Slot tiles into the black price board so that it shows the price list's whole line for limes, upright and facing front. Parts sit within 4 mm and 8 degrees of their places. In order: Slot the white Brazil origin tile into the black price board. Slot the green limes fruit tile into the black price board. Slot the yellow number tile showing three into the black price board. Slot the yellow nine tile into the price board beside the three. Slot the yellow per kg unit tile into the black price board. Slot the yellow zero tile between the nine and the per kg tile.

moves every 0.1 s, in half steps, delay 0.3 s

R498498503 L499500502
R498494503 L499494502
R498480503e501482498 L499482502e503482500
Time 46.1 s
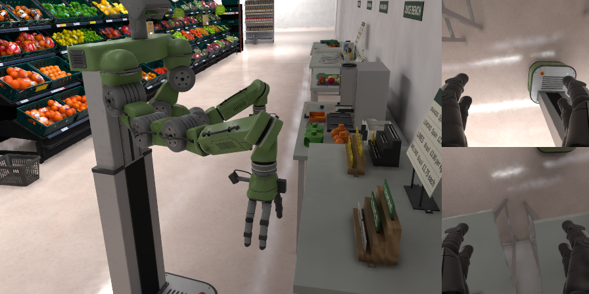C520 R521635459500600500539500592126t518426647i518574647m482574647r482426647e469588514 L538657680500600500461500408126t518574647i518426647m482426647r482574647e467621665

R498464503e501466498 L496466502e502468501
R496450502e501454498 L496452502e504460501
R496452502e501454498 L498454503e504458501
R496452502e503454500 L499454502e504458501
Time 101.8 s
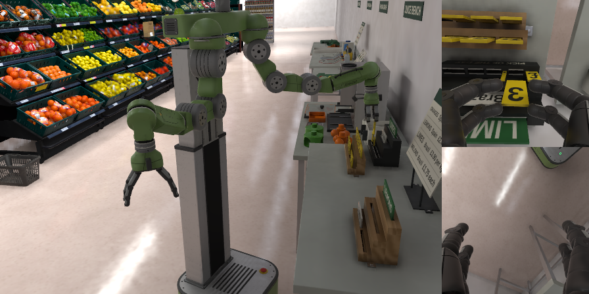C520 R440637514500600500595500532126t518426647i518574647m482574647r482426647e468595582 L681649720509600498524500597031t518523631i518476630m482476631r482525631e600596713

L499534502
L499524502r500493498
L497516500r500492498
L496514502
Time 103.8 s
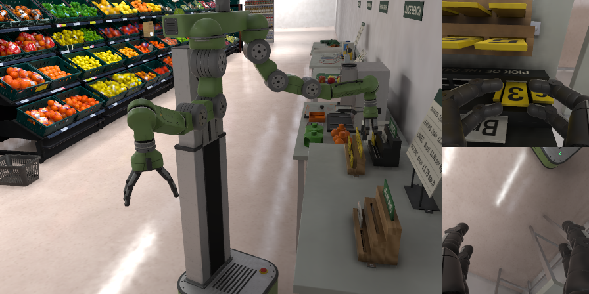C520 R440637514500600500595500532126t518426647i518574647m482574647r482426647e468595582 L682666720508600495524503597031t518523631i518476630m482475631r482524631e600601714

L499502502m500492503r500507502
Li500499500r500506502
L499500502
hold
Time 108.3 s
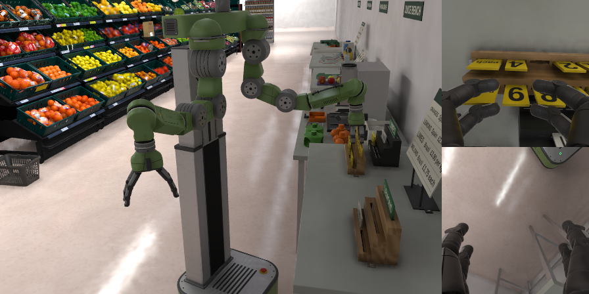C520 R440637514500600500595500532126t518426647i518574647m482574647r482426647e468595582 L648659671508600498523500597040t518529631i518472631m482472630r482528630e571611695

Lt500496500i500503500m500502501r500498500
L499502502t500497499i500502499m500501500r500499500
L499504502t500496499i500505498m500504499r500495499
Lt500495498i500508497m500507498r500492498
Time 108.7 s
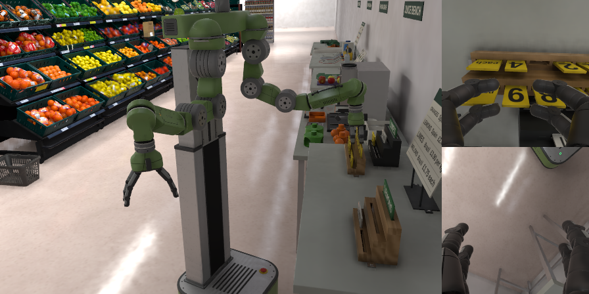C520 R440637514500600500595500532126t518426647i518574647m482574647r482426647e468595582 L648659671508600498523500597041t518529631i518472631m482472630r482528630e571612695

L500504503t500494498i500509497m500508498r500491497
Lt500497499i500503499m500503500r500496499
L499500502m500500501
L499498502t500503502i500495503m500496504r500502503
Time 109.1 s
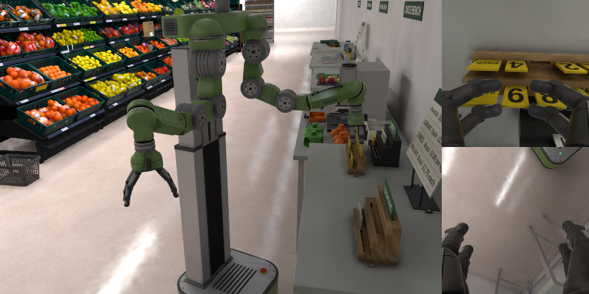C520 R440637514500600500595500532126t518426647i518574647m482574647r482426647e468595582 L648659671508600498523500597031t518524630i518477629m482476629r482525629e570612695

L499494502m500495504
L499486502m500495504r500502503
L499476502m500496503r500501501
L499464502m500499500
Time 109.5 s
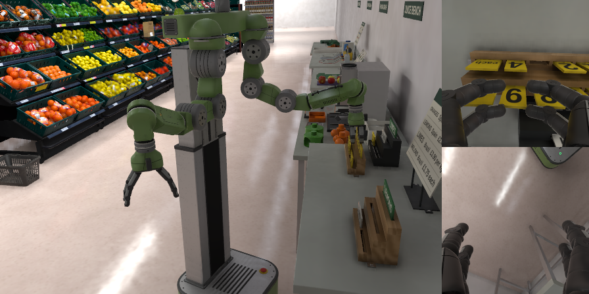C520 R440637514500600500595500532126t518426647i518574647m482574647r482426647e468595582 L648659671508600498523500597026t518521629i518480629m482480628r482522629e571612695

L496454505m500501499r500499499
L487450507
L477446513m500501499
L476434527
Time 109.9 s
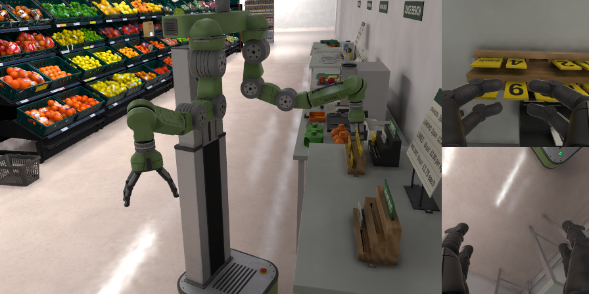C520 R440637513500600500595500532126t518426647i518574647m482574647r482426647e468595582 L648654671508600498523500597031t518524631i518477631m482475632r482524631e571609695

L484426543500500500500
L512442563
L544468577
L567498577
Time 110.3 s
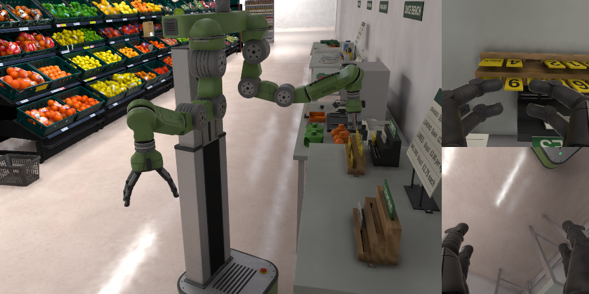C520 R440637513500600500595500532126t518426647i518574647m482574647r482426647e468595582 L644641674509600498523500597031t518524631i518477631m482476631r482523631e569604696

L576520572
L579532564
L579538558
L572540553
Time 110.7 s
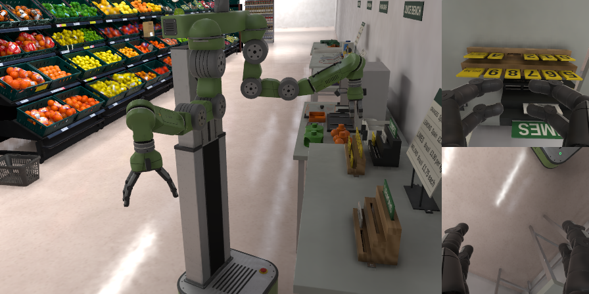C520 R440637514500600500595500532126t518426647i518574647m482574647r482426647e468595582 L652634688508600497524501597031t518524631i518477631m482476631r482523631e576599700

L564542547
L551538535
L534528521
L517516511
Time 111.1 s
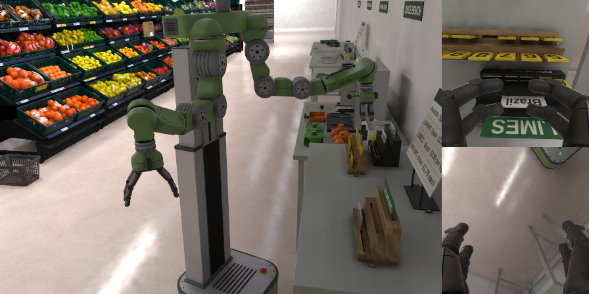C520 R441637514500600500595500532126t518426647i518574647m482574647r482426647e468595582 L667641699507600497523501597031t518524631i518477631m482476631r482523631e590599704

hold
hold
hold
hold
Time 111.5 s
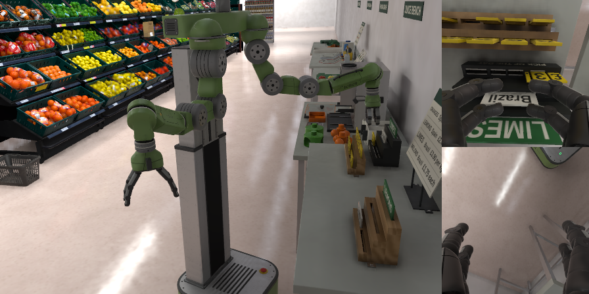C520 R441637514500600500595500532126t518426647i518574647m482574647r482426647e468595582 L678648706508600498523501597031t518524631i518477631m482476631r482523631e596598706

hold
hold
hold
hold
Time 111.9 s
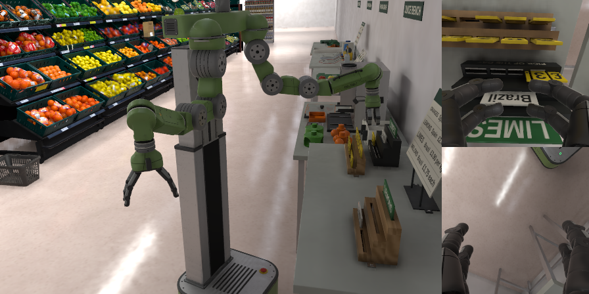C520 R440637514500600500595500532126t518426647i518574647m482574647r482426647e468595582 L678648705509600498523500597031t518524631i518477631m482476631r482523631e596599706

hold
hold
hold
hold
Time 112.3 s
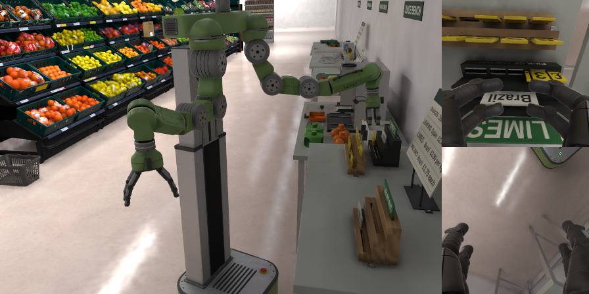C520 R440637514500600500595500532126t518426647i518574647m482574647r482426647e468595582 L678648705509600498523500597031t518524631i518477631m482476631r482523631e596599706

hold
hold
hold
hold
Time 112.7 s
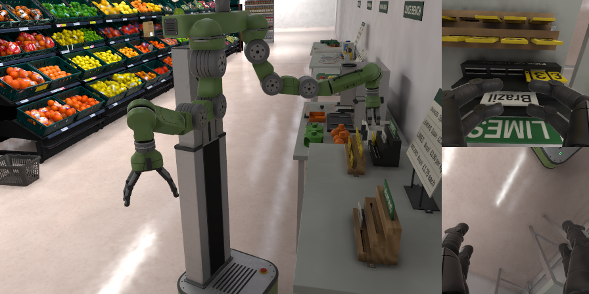C520 R440637514500600500595500532126t518426647i518574647m482574647r482426647e468595582 L678648705509600498523500597031t518524631i518477631m482476631r482523631e596599706

hold
hold
hold
hold
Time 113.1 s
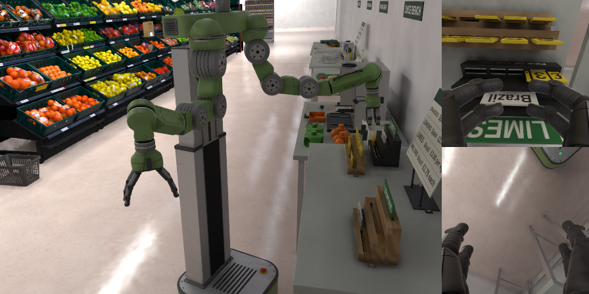C520 R440637514500600500595500532126t518426647i518574647m482574647r482426647e468595582 L678648705509600498523500597031t518524631i518477631m482476631r482523631e596599706

hold
hold
hold
hold
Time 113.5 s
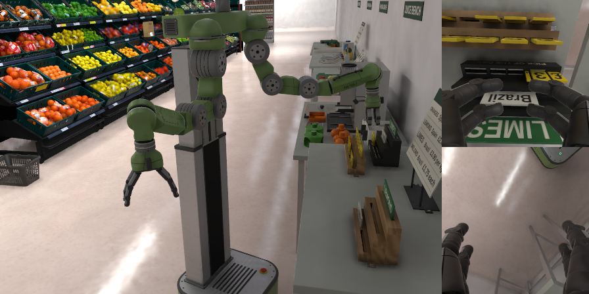C520 R440637514500600500595500532126t518426647i518574647m482574647r482426647e468595582 L678648705509600498523500597031t518524631i518477631m482476631r482523631e596599706

hold
hold
hold
L498498499t500501500i500499500m500499500r500501500
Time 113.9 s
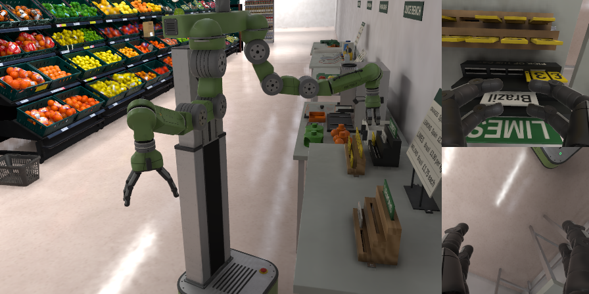C520 R440637514500600500595500532126t518426647i518574647m482574647r482426647e468595582 L678648705509600498523500597031t518524631i518477631m482476631r482523631e596599706

L493496487t500505500i500495500m500495500r500505500
L486492472
L478494450
L470496431
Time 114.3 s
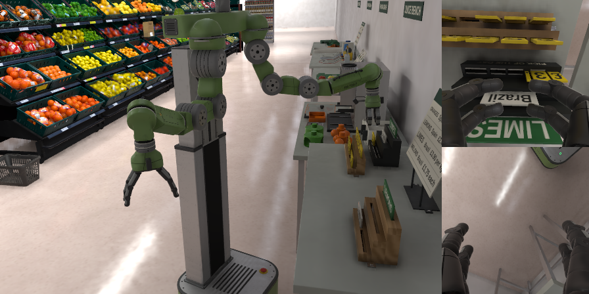C520 R440637514500600500595500532126t518426647i518574647m482574647r482426647e468595582 L678648705509600498523500597031t518524631i518476631m482476631r482523631e596599706

L458500424
L448504424
L438508429
L431510436
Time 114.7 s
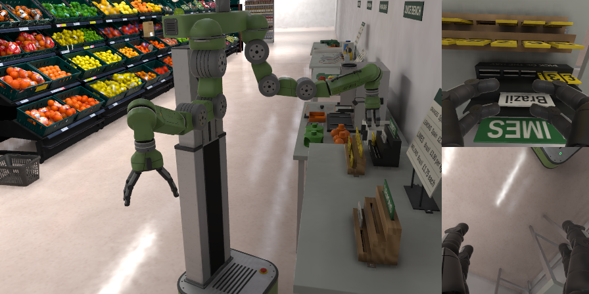C520 R440637514500600500595500532126t518426647i518574647m482574647r482426647e468595582 L673647695509600498523500597040t518528631i518472631m482472631r482528631e592600702

L429512445
L433514456
L448516470
L465514483
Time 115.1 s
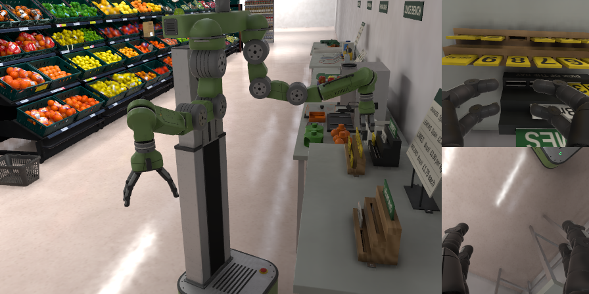C520 R440637513500600500595500532126t518426647i518574647m482574647r482426647e468595582 L660649679509600498523500597041t518529631i518472631m482471631r482528631e581604696

L485508493
L496504499
hold
hold
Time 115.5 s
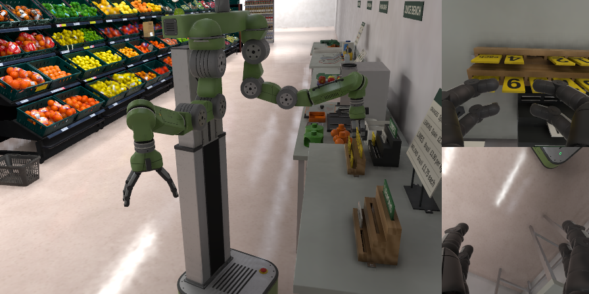C520 R440637514500600500595500532126t518426647i518574647m482574647r482426647e468595582 L648652672509600498523500597041t518529631i518472631m482471631r482528631e571608695

L499512504
L499522504
L499524504
L499520504
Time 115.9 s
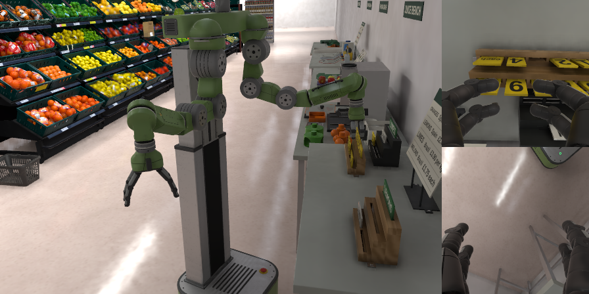C520 R440637514500600500595500532126t518426647i518574647m482574647r482426647e468595582 L648652671509600498523500597041t518529631i518472631m482471631r482528631e571608695

L499518502
L499512502
hold
L499504504
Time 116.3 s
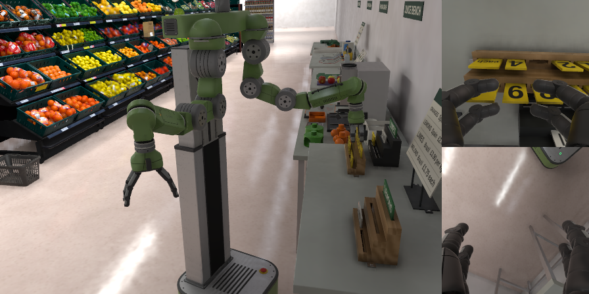C520 R440637514500600500595500532126t518426647i518574647m482574647r482426647e468595582 L648657671508600498523500597041t518529631i518472631m482471631r482528631e570610695

hold
hold
L499504504t500496500i500503500m500502501r500497500
Lt500495500i500505500m500504501r500495500
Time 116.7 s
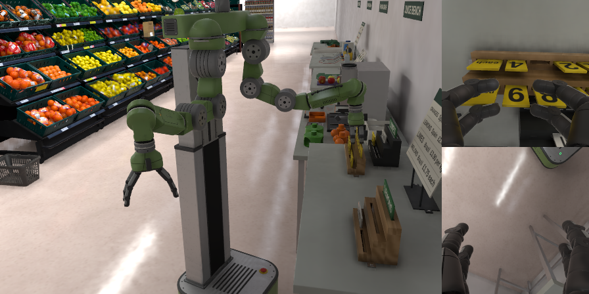C520 R440637514500600500595500532126t518426647i518574647m482574647r482426647e468595582 L648659671509600498523500597041t518529631i518472631m482472630r482528631e570611695

L499506504t500498500i500502500m500501501r500498500
L499506504t500498499i500503499m500502500r500497499
Lt500498499i500504498m500503499r500496498
Lt500497499
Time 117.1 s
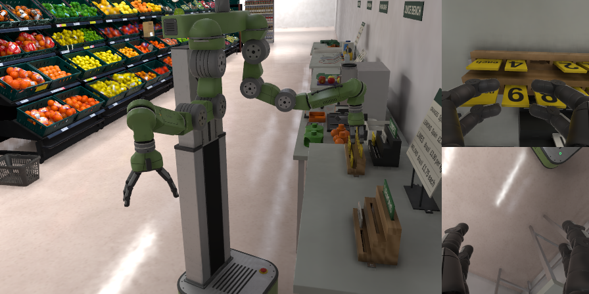C520 R440637513500600500595500532126t518426647i518574647m482574647r482426647e468595582 L648659671509600497523500597036t518526631i518474631m482474630r482526630e570611696

Li500504499m500504500r500495499
L498502503t500498499i500503499m500505499r500494498
L498500503t500498499i500503499m500506499r500493498
L499496504t500498499i500503498m500507498
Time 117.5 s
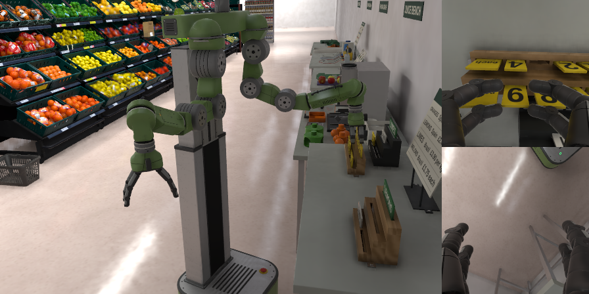C520 R440637513500600500595500532126t518426647i518574647m482574647r482426647e468595582 L648659671509600497523500597029t518523630i518478629m482475629r482525630e570611696

L499486504t500502502i500496502m500501502r500498501
L500476503m500502502
L499464502
L499458502i500498501r500498500
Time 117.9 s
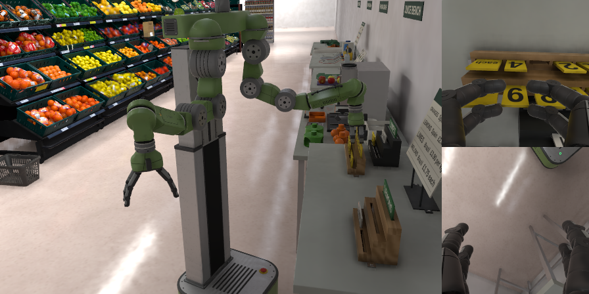C520 R440637513500600500595500532126t518426647i518574647m482574647r482426647e468595582 L648659671509600498523500597024t518521629i518481628m482475629r482525630e570611696

L498472503m500502499
Lm500503499
L500498503r500497499
hold
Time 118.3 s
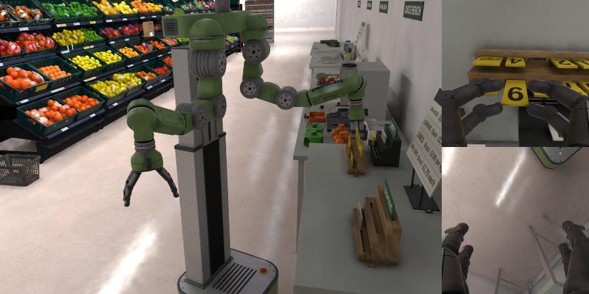C520 R440637514500600500595500532126t518426647i518574647m482574647r482426647e468595582 L648652672509600498523500597030t518523631i518477630m482476632r482524631e571608695

Lm500503498r500497498
hold
L508498503
L522494504m500504498r500496498
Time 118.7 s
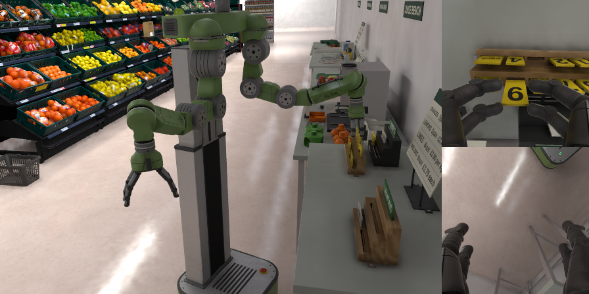C520 R440637514500600500595500532126t518426647i518574647m482574647r482426647e468595582 L648650672509600498523500597031t518523631i518477630m482476632r482524632e571607695

L542490507498500499500
L563486511497500498500
L575484520
L579480536498500496500r500495498
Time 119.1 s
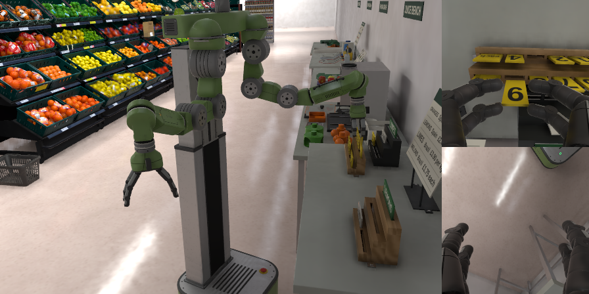C520 R440637514500600500595500532126t518426647i518574647m482574647r482426647e468595582 L650650672508600498523500597031t518523631i518477630m482476631r482525631e573606695

L570476554m500505498
L549476574
L528480588500500500500m500505497
Re500498500 L512486595r500494498e516498535
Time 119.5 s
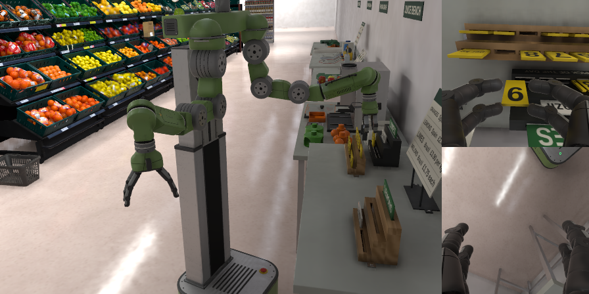C520 R440637513500600500595500532126t518426647i518574647m482574647r482426647e468595582 L663647674509600497523501597031t518523631i518477630m482476631r482524631e586601695

L506496590502498501500m500506497
L510512581
L518520559
L517530531r500493497
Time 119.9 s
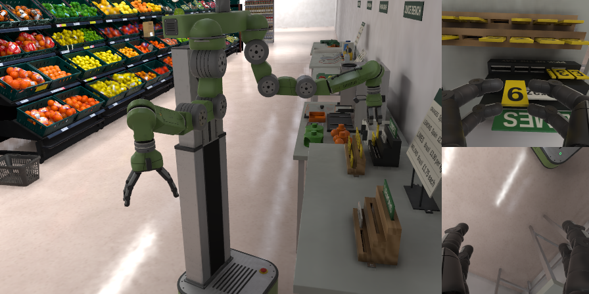C520 R440637514500600500595500532126t518426647i518574647m482574647r482426647e468595582 L674643693509599496524502597031t518523631i518477630m482476631r482524631e593597701

L513522510501500498500
L505510504m500507498
L499500502
hold
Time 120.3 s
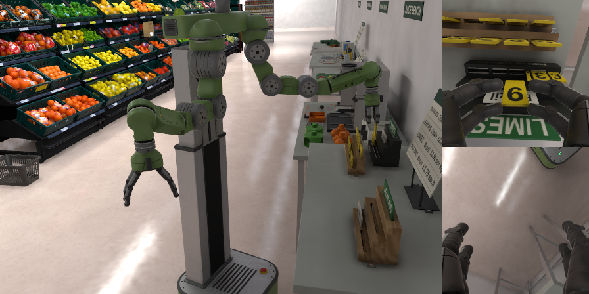C520 R440637514500600500595500532126t518426647i518574647m482574647r482426647e468595582 L677647705508600497523501597031t518523631i518477630m482476631r482524631e596598707

hold
Lm500508497r500492497
hold
L500516500
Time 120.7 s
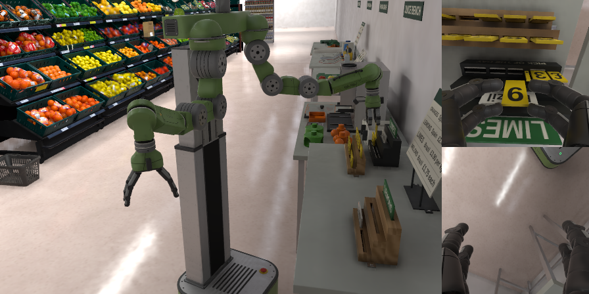C520 R440637514500600500595500532126t518426647i518574647m482574647r482426647e468595582 L678649706509600497523501597031t518523631i518477630m482476631r482524631e596598707

L501538498
L500550500
L499546502m500509497r500491496
L499536502
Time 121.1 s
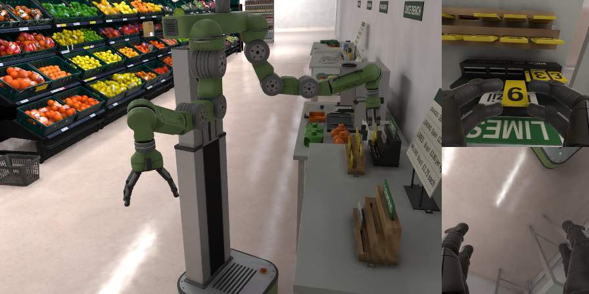C520 R440637514500600500595500532126t518426647i518574647m482574647r482426647e468595582 L678650705509600497523501597031t518523631i518477630m482476631r482524631e596599707

L499526502
L499518502m500509496
L499514502
L499514502501500498500m500510496r500490496
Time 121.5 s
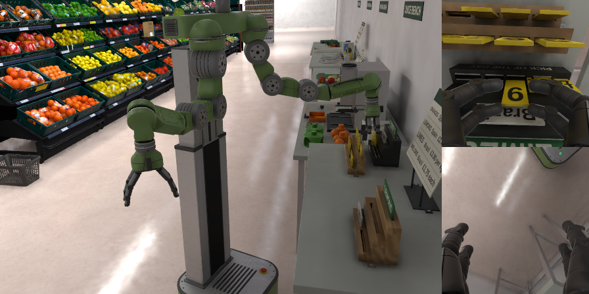C520 R440637514500600500595500532126t518426647i518574647m482574647r482426647e468595582 L678660705509600497523501597031t518523631i518477630m482476631r482524631e596603706

L499516502
L499512502
Lm500510495
L499500502
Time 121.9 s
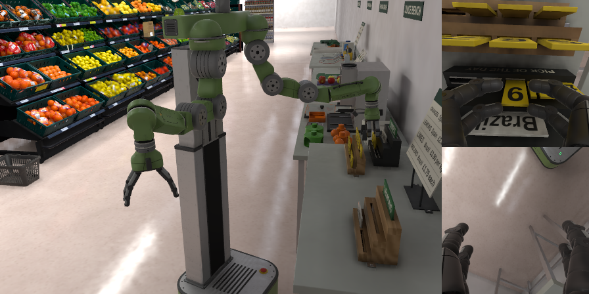C520 R440637514500600500595500532126t518426647i518574647m482574647r482426647e468595582 L678664705509600497523500597031t518523631i518477630m482476631r482524631e596604706

Lm500511495r500489496
Lt500501500i500498500m500509495r500491496
L499500502t500507500i500493500m500503496r500497496
L499504502t500509501i500491501m500499498r500500498
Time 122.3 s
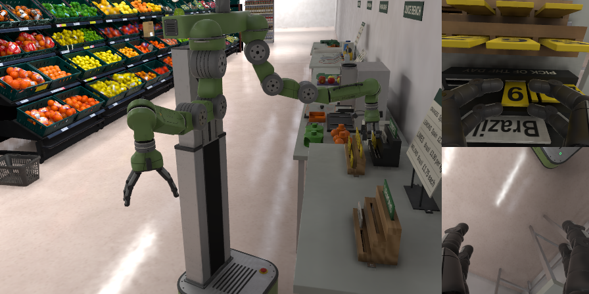C520 R440637514500600500595500532126t518426647i518574647m482574647r482426647e468595582 L678666705509600498523500597031t518523631i518477630m482476631r482524631e595605706

L499504502t500508501m500498499r500502499
L499502502i500495501m500496500r500503500
L499502502i500498501m500494502r500506502
L497502500m500494502r500507502
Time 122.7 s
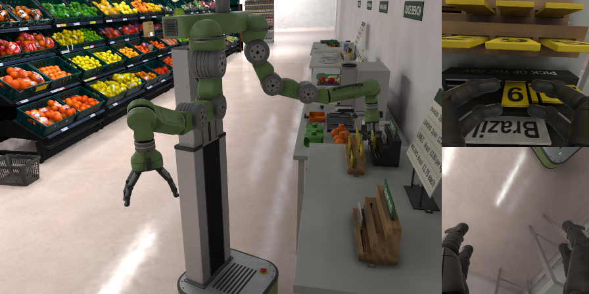C520 R440637514500600500595500532126t518426647i518574647m482574647r482426647e468595582 L678666705509600498523500597041t518529631i518472631m482475629r482525629e595605706

Lm500495502
L499500502r500503501
Lm500498501
hold
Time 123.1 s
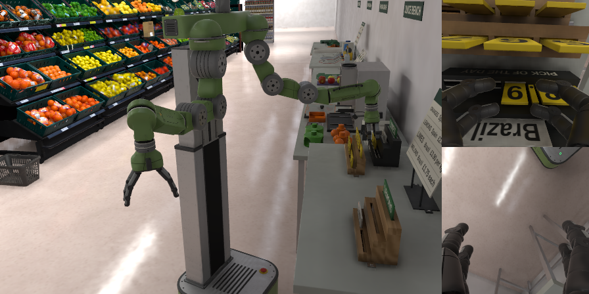C520 R440637514500600500595500532126t518426647i518574647m482574647r482426647e468595582 L678667705509600498523500597050t518533632i518467632m482470631r482530631e595605706

hold
hold
hold
L499482502t500504505i500494507m500495507r500506507
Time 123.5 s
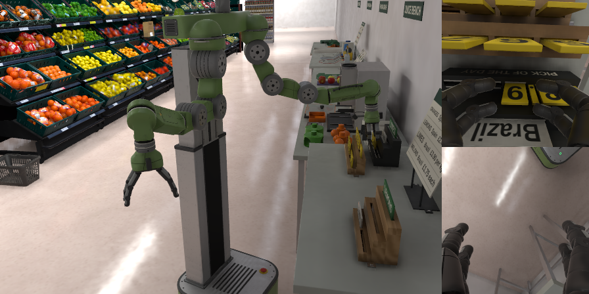C520 R440637514500600500595500532126t518426647i518574647m482574647r482426647e468595582 L678667705510600498523500597050t518533632i518467632m482467632r482532631e595605706

L497464498t500505508i500493508m500494508r500507509
L493458482i500495507m500495507
L488462463t500503504
L480462441
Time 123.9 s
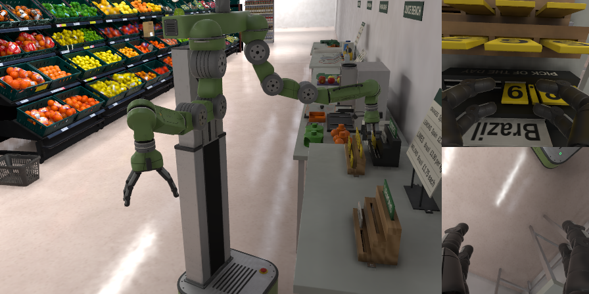C520 R440637514500600500595500532126t518426647i518574647m482574647r482426647e468595582 L678666705510600498523500597052t518534633i518466633m482466633r482534633e595605706

L469462423t500502501
L458468417t500500499
L452470418499502502500t500499499
L446474420t500500501
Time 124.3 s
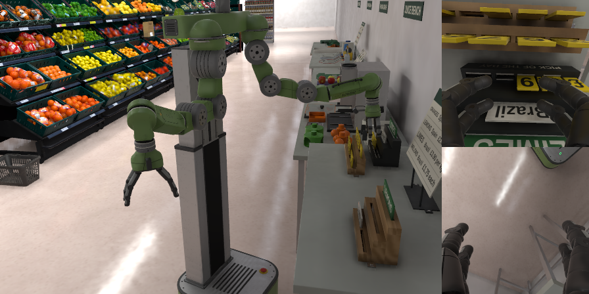C520 R440637514500600500595500532126t518426647i518574647m482574647r482426647e468595582 L676657697510599498523500597062t518539640i518461640m482461640r482540640e593603703

L440478421t500501501
L436484425e461508472
L434490429500500503500e459508478
L433496433e460508479
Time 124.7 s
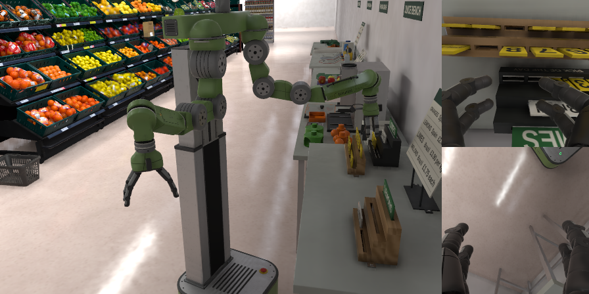C520 R440637514500600500595500532126t518426647i518574647m482574647r482426647e468595582 L668651681510599498523500597062t518538640i518461640m482461640r482540640e585603696

L435502440
L452514458
L473518476
L489514491
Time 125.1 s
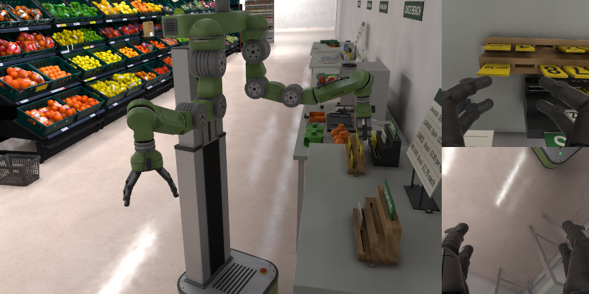C520 R440637513500600500595500532126t518426647i518574647m482574647r482426647e468595582 L651648663510600498523499597063t518540641i518461640m482461640r482540640e576605691

hold
hold
hold
hold
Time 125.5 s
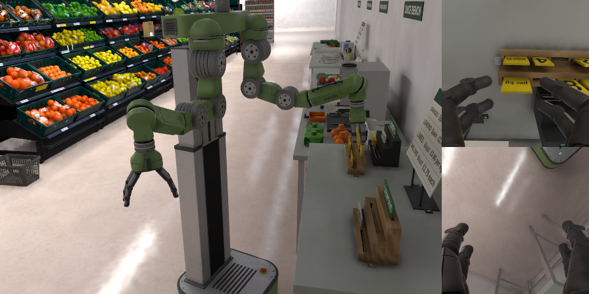C520 R440637513500600500595500532126t518426647i518574647m482574647r482426647e468595582 L644651656509600498524500597063t518540641i518461640m482461640r482540640e571607690

hold
L499510504
L499520507499500502500
L499526507
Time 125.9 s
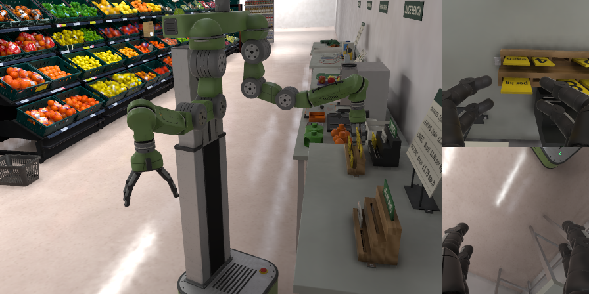C520 R440637514500600500595500532126t518426647i518574647m482574647r482426647e468595582 L644651657509600498524500597063t518540641i518461640m482461640r482540640e571607690

L499524504
L500520503
L499518502
L499514502
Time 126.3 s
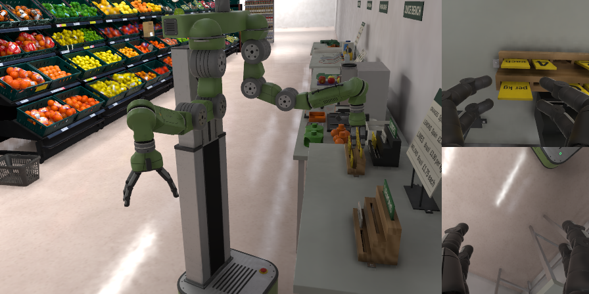C520 R440637514500600500595500532126t518426647i518574647m482574647r482426647e468595582 L644655657508600498524500597063t518540641i518461640m482461640r482540640e571609690

L499512502
hold
hold
hold
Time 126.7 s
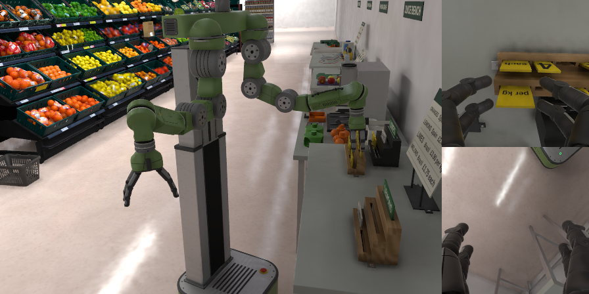C520 R440637513500600500595500532126t518426647i518574647m482574647r482426647e468595582 L644659657508600498524500597063t518540641i518461640m482461640r482540640e570610690

hold
L499500504t500498497i500503496m500503496r500497496
L499502504t500495492i500505493m500505493r500495493
Lt500495493m500505493r500495493
L499502502i500504494m500504494r500496494
L499500502t500498498m500500501r500500501
